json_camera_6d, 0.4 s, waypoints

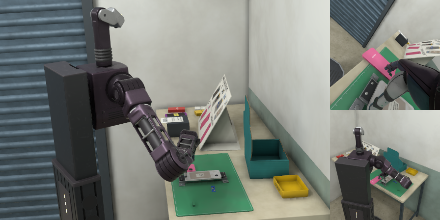R 80 246 1922, 5 95 32, -6 -31 95, 81, tips 13 -10 103, 20 89 104, 5 90 105, -9 34 55, -18 33 50. Base. Camera 1681, -5 -95 -31
{"arm": {"position": [0.080, 0.246, 1.922], "rotation": [-0.997, 0.067, -0.040, -0.059, -0.313, 0.948], "gripper": 0.081, "thumb": [0.013, -0.010, 0.103], "index": [0.020, 0.089, 0.104], "middle": [0.005, 0.090, 0.105], "ring": [-0.009, 0.034, 0.055], "little": [-0.018, 0.033, 0.050]}, "base": [0.000, 0.000, 0.000]}

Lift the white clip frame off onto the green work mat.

{"arm": {"position": [0.097, 0.260, 1.908], "rotation": [-0.997, 0.065, -0.038, -0.057, -0.313, 0.948], "gripper": 0.081, "thumb": [0.013, -0.010, 0.103], "index": [0.020, 0.089, 0.104], "middle": [0.005, 0.090, 0.105], "ring": [-0.009, 0.034, 0.055], "little": [-0.018, 0.033, 0.049]}, "base": [0.000, 0.000, 0.000]}
